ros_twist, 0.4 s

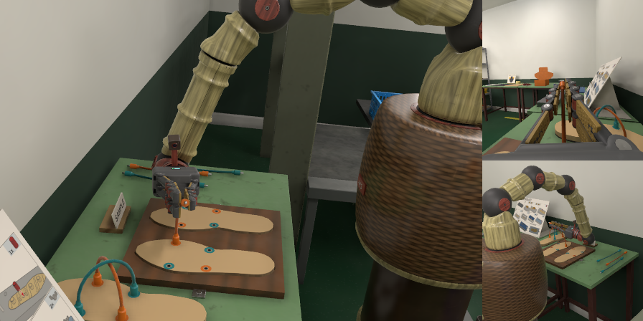R 591 252 168, -19 96 22, 98 19 1, 12. Camera 537 1000 589, -5 -91 -41, -100 1 9

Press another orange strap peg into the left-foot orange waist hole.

twist: {linear: {x: -0.010, y: -0.012, z: -0.023}, angular: {x: -0.73, y: -0.18, z: 0.17}}
gripper: {position: 0.000}
